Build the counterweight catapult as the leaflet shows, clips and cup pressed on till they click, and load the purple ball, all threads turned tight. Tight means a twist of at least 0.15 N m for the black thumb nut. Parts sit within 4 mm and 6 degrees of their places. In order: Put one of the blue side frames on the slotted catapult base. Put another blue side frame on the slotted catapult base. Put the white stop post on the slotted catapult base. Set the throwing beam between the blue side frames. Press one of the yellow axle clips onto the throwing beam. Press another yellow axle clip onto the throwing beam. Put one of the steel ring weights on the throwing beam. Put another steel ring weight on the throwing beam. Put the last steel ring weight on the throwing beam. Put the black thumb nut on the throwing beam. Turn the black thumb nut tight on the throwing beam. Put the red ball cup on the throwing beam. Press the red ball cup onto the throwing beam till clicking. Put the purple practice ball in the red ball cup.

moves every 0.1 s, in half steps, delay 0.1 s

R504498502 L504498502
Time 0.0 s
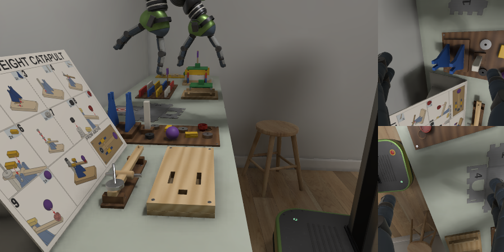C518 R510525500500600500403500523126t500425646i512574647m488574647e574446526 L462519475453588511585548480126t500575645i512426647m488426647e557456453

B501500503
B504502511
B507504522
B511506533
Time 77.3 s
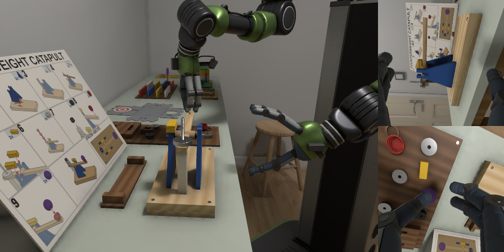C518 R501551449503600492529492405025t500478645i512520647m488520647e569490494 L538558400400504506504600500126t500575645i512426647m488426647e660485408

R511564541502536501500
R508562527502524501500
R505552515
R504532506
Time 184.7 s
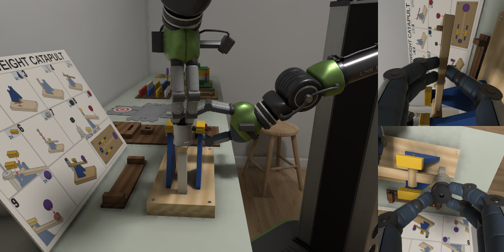C518 R497533368500600500526500403019t500480644i512519646m488514645e537457427 L501548401400503507503600500004t500512645i512491646m488491646e634490403

R501498503500378500500t500498500m500502500
R501498503500358500500t500499500
R500498504499350502500t500501500m500502500
R500498504501348503500t500501500
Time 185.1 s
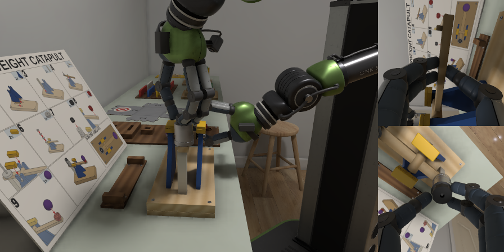C518 R497533367501600499581499442023t500479644i512522646m488516645e544468437 L501548401400503506503600500004t500512645i512491646m488491646e634490403

R498498504500352504500m500501499
R498498504500362504500
R498498506498392504500
R497496503498432504500
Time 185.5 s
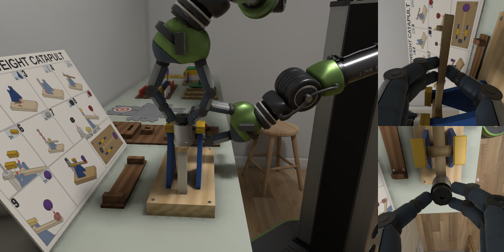C518 R497533368501600500599499513023t500479644i512522646m488517645e549477449 L501548401400503507503600500004t500512645i512491646m488491646e634490403

Rm500499500
Lt500481491i500515493m500517492
Rt500498501i500496500m500504502
hold
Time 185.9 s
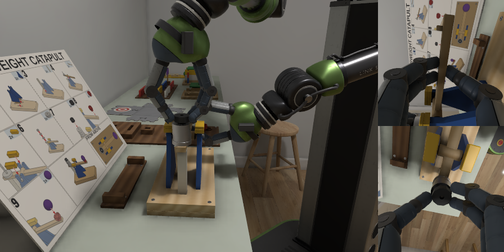C518 R497533368499600500596501527024t500479645i512521646m488519645e549478452 L501548401400503507503600500004t500512645i512491646m488491646e633490403

Ri500496500
Ri500496500
Ri500501500m500499500
Rt500508497i500495498m500494498
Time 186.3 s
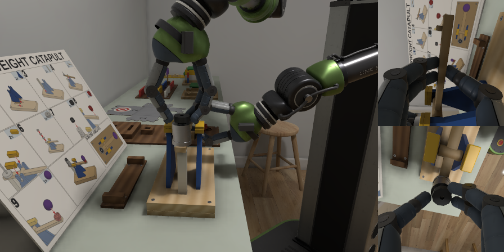C518 R497533368499600500596501527025t500477645i512518647m488521647e549478452 L501548401400503507503600500004t500512645i512491646m488491646e633490403

Rt500516494i500489496m500488496
Rt500520491i500484494m500484494
Rt500512496i500489496m500490497
Ri500488496m500489497
Rt500514495i500486495m500488496
Rt500516493i500485494m500486495
Rt500517493i500484494m500486495
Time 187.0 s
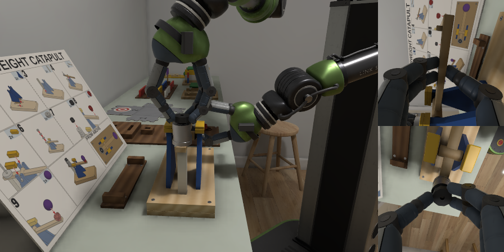C518 R497533368500600500596500527018t500482644i512516646m488518646e549478452 L501548401400503507503600500004t500512645i512491646m488491646e633490403

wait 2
R502498501500512500500t500518492i500483493m500484494 Lt500479490i500517492m500518491
R502498501500526500500
R502496501500536500500t500519492
R502496501500542500500
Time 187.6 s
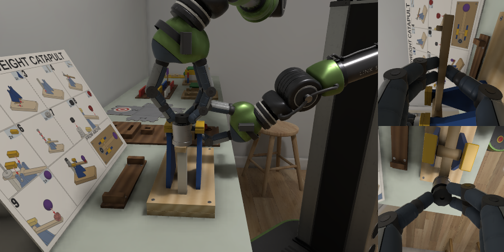C518 R497533368500600500599500517017t500482644i512515646m488518646e549478450 L501548401400503507503600500004t500512645i512491646m488491646e634490403

R502498501500544500500
R502496501500546500500
R502496501500546500500
R502496501500544500500
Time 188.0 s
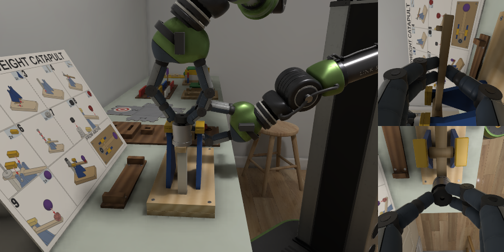C518 R497533368500600500600500493016t500483644i512514645m488518646e548475447 L501548401400503506503600500004t500512645i512491646m488491646e634490403

R501496498498536499500
R501496498500528500500i500487494
R503496499500522500500
R503496499500520500500
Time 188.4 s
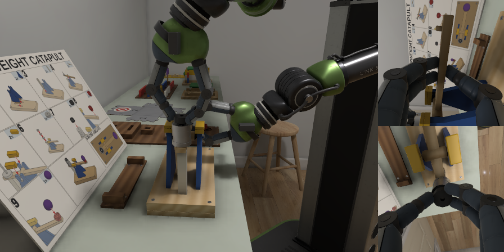C518 R497533368500600500597500477016t500483644i512513645m488518646e547474444 L501547401400503506503600500004t500512645i512491646m488491646e634490403

R501498503500500500500 L501498503
Ri500488495m500483493
hold
R502498501
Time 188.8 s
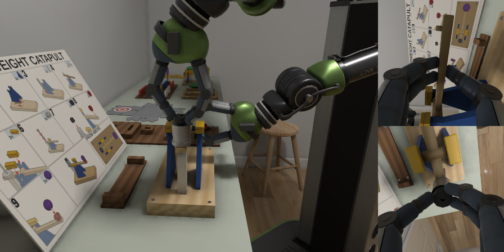C518 R497533368500600501597500477016t500483644i512513645m488518646e547474444 L501547401400503507503600500004t500512645i512491646m488491646e634490403

hold
hold
R504498502500488500500 L497500501500496500500
R504498502500480500500 L497500503500494500500
R506498502500480500500 L497500503500494500500
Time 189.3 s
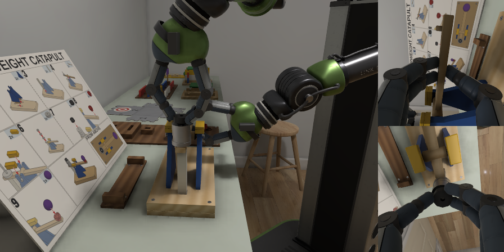C518 R497533368500600501598500480016t500483644i512513645m488518646e548474445 L501547401400503506503600500004t500512645i512491646m488491646e634490403

hold
hold
Rt500514495i500491496m500487495 L501498503500498500500
Rt500505499i500497499m500495499
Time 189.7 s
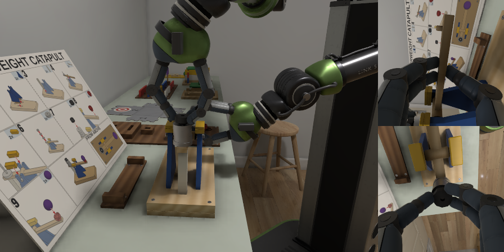C518 R497533368500600501599500488016t500483644i512513645m488518646e548475446 L501548401400503504503600500004t500512645i512491646m488491646e633490403

R501498503500500500500t500499500i500501500m500501500
Rt500498500i500502500m500502500
Rt500497500i500503500m500503500
hold
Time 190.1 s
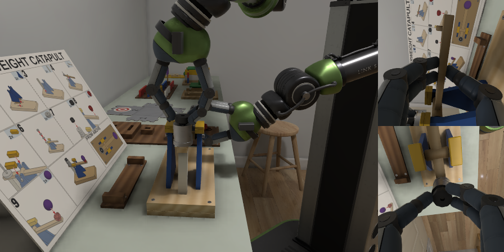C518 R497533368500600501599500488022t500479644i512516646m488521646e548475446 L501547401400503503503600500004t500512645i512491646m488491646e634490403

Ri500502500
Rt500500499
hold
Rt500501500
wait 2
R500478504 L502498501500502500500
R501460513500502500500t500497500i500505500m500503500 L502498501500506500500
R498450545500508500500t500495501i500507501
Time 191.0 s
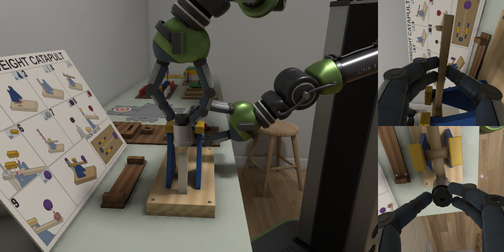C518 R497532368500600501599500488023t500480644i512518646m488522646e548475446 L501547401400503504503600500004t500512645i512491646m488491646e634490403

R496458581500516500500t500494501i500507501m500503500
R494474617500524500500m500502500
R494488638500528500500i500503500
R491496650500532500500m500501500
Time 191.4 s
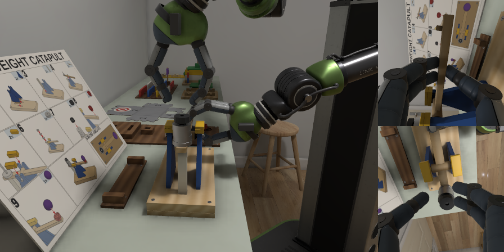C518 R496526380500600500598500479034t500474645i512525646m488525646e550481457 L501547401400503506503600500004t500512645i512491646m488491646e634490403

R492500653500532500500
R493504651500532500500t500499500
R497508651500532500500
R507520648502534501500
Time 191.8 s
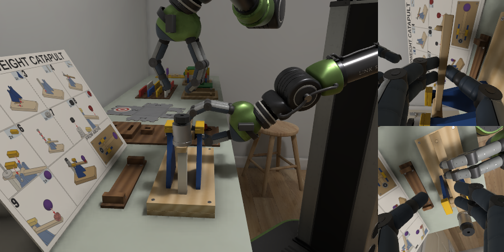C518 R494526404500600499593500463036t500473645i512526646m488526646e555487473 L501547401400503506503600500004t500512645i512491646m488491646e633490403

R517532646502536501500
R528548640502536501500
R536558632500536500500
R542566628500538500500
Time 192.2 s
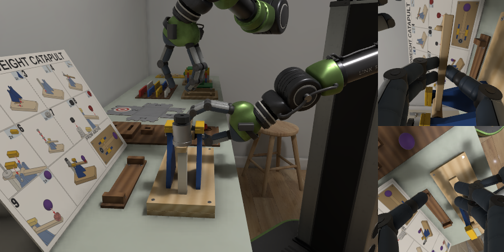C518 R496531427500600500584500446036t500473645i512526646m488526646e564489487 L501547401400503506503600500004t500512645i512491646m488491646e633490403

R544568627500538500500
R546570628502538501500
R547570626502538501500
R547570626502538501500
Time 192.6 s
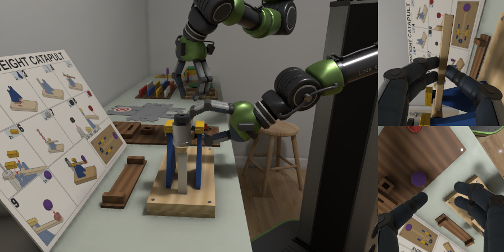C518 R503542447500600499571499430036t500473645i512526646m488526646e575489500 L501547401400503506503600500004t500512645i512491646m488491646e633490403

R544570623500536500500
R538574605500532500500
R532576583500524500500
R521570552500516500500 Li500518491
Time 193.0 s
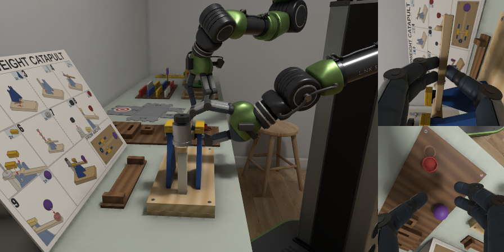C518 R509554465500600499556499417036t500473645i512526646m488526646e585487507 L501547401400503506503600500004t500512645i512491646m488491646e633490403

R512556529
R506536511
R503518503
hold
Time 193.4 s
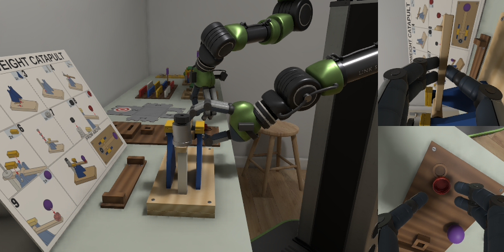C518 R511563470500600499552499414036t500473645i512526646m488526646e586487507 L501547401400503506503600500004t500512645i512491646m488491646e633490403

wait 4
R500500500 L503500499
R501500498
hold
hold
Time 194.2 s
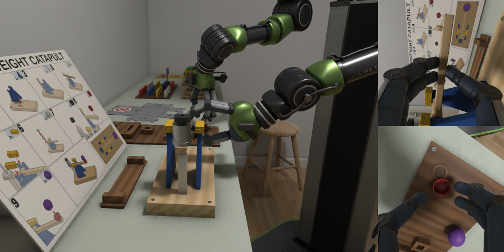C518 R511563470500600499552499415036t500473645i512526646m488526646e586487507 L501547401400503506503600500004t500512645i512491646m488491646e633490403

hold
R502516501502500501500
R503532503
R503544503
R503542503
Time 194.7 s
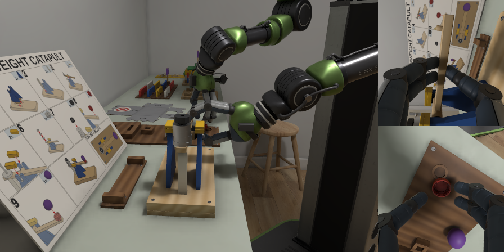C518 R511566470500600500552500415036t500473645i512526646m488526646e585487506 L501547401400503506503600500004t500512645i512491646m488491646e633490403

R502528501
R502514501
hold
Rt500503500i500496500m500497500
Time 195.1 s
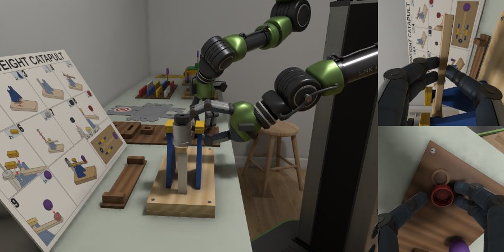C518 R511571470500600500552500415036t500473645i512526646m488526646e584487506 L501547401400503506503600500004t500512645i512491646m488491646e633490403

Rt500504500m500496500
Ri500496500m500496500
Rt500504500i500496500m500496500
Rt500504500i500496500m500496500
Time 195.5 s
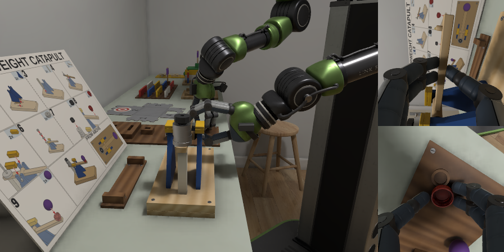C518 R511571470500600500552500415029t500476645i512522646m488522646e584487506 L501547401400503506503600500004t500512645i512491646m488491646e633490403

Ri500496500m500496500
Rt500499500i500499500m500501500
Rt500503499i500498499m500498499
Rt500507498i500496499m500495499
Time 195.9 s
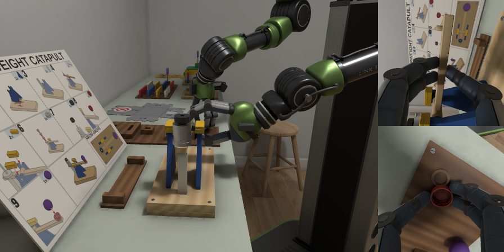C518 R511571470500600500552500415026t500477645i512520646m488521646e584487506 L501547401400503506503600500004t500512645i512491646m488491646e633490403

Rt500510497i500494498m500493498
Ri500493498
Rm500492498
hold
